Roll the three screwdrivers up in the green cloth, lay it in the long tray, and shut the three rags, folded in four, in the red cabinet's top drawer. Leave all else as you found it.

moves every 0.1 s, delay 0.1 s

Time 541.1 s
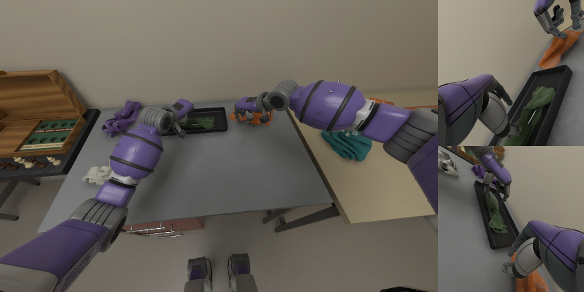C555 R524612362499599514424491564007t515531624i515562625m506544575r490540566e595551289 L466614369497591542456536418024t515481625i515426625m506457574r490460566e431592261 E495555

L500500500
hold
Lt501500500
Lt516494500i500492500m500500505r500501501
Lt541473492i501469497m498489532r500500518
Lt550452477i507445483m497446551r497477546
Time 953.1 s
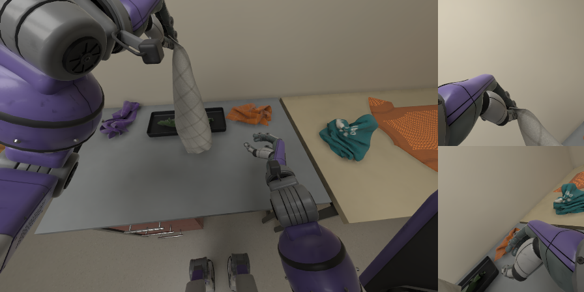C555 R526592319442542570577500564026t515526624i524567626m506568625r490540566e559599203 L474530340511577563487564425000t516457624i523450625m506457623r490456555e413564281 E495555

hold
hold
hold
hold
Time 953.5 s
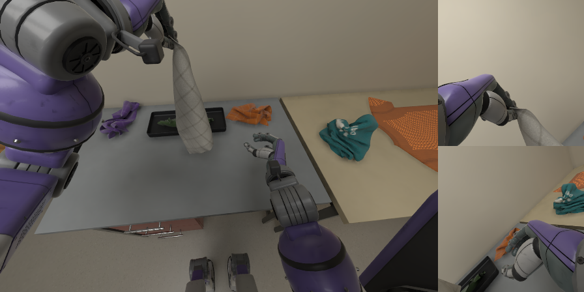C555 R526592319442542570577500564026t515526624i524567626m506568625r490540566e559599203 L474530340511577563487564425000t516457624i523450625m506457623r490456555e413564281 E495555

hold
hold
hold
hold
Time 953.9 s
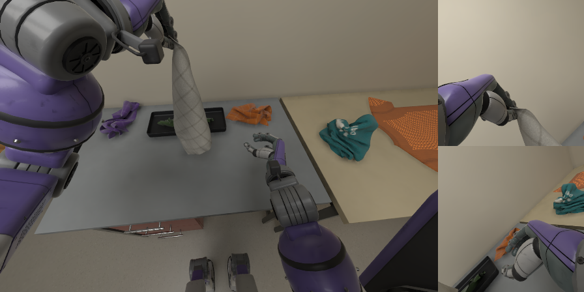C555 R526592319442542570577500564026t515526624i523567626m506568625r490540566e559599203 L474530340511577563487564425000t516457624i523450625m506457623r490456555e413564281 E495555

hold
hold
hold
hold
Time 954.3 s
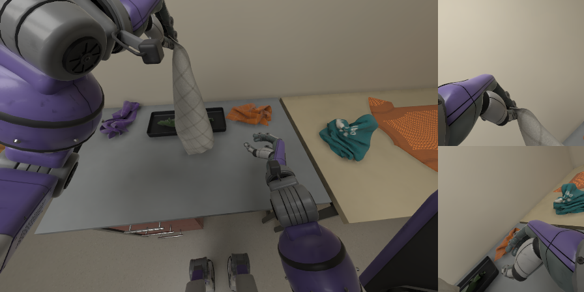C555 R526592319442542570577500564026t515526624i524567626m506568625r490540566e559599203 L474530340511577563487564425000t516457624i523450625m506457623r490456555e413564281 E495555

hold
hold
hold
hold
